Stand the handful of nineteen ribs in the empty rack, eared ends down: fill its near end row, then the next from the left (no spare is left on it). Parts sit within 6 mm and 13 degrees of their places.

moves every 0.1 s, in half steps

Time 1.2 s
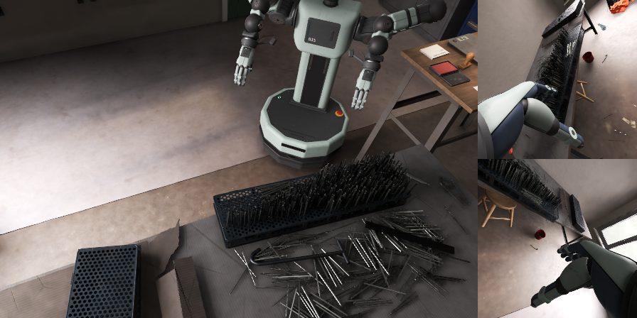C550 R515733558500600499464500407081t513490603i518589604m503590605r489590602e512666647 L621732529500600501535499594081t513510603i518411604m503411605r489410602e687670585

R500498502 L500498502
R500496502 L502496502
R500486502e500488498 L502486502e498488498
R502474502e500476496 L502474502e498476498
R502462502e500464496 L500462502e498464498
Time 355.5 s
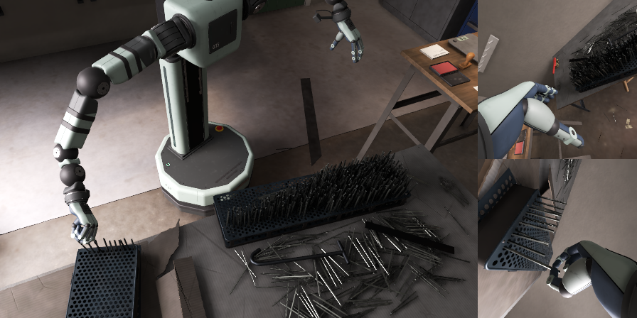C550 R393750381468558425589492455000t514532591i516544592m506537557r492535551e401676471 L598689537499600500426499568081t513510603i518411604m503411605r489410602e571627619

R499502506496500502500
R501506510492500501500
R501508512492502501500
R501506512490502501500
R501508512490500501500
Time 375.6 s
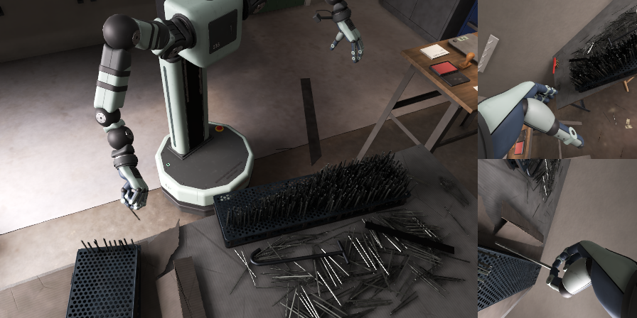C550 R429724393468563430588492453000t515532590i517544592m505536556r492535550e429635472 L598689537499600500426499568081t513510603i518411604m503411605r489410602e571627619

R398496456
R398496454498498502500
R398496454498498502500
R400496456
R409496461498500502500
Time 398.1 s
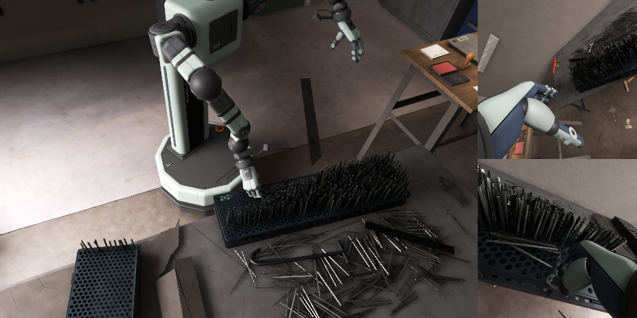C550 R530776447542591499499500400000t515532591i516545592m505537562r492534556e482670467 L599689537499600500426499568081t513510603i518411604m503411605r489410602e571627619

Rm500500497r500500497
Rt500503499i500497499
Ri500498499m500500497
R500496502500500502500m500500497r500500498
R500490502499500508500
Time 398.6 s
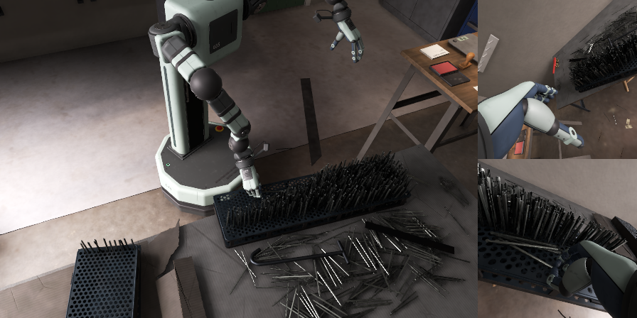C550 R529776447541591499499500400000t515532591i516545592m505537558r492534552e482670467 L599689537499600500426499568081t513510603i518411604m503411605r489410602e571627619

R502480500496498516500r500501498
R504472496494494523500
R507468491489490527500e519478516
R507468487485484527500e522480518
R510470485483480527500
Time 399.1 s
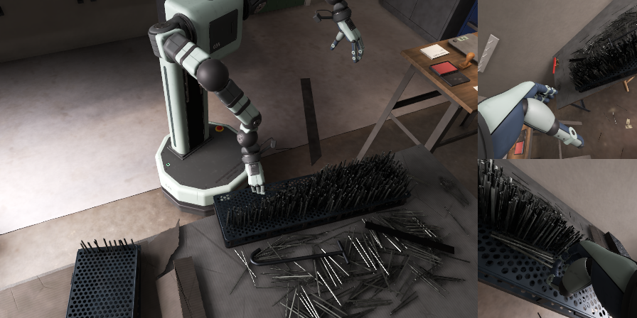C550 R531769445521598494509492401000t514532591i516545592m505537557r492535551e486665470 L599689537499600500426499568081t513510603i518411604m503411605r489410602e571626619

R512470485483478527500
R511472487483478527500
R513472487482478524500
R517472490482478524500
R517472492483478527500
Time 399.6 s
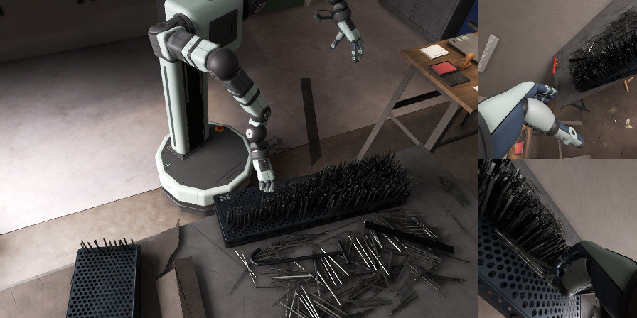C550 R534762441500598481531482407000t514532591i516545592m505537557r492535551e493660477 L599689537499600500426499568081t513510603i518411604m503411605r489410602e571627619

R519474492483478527500
R521476494482478524500
R522476496482478524500
R522476498483478527500
R524476498483478527500
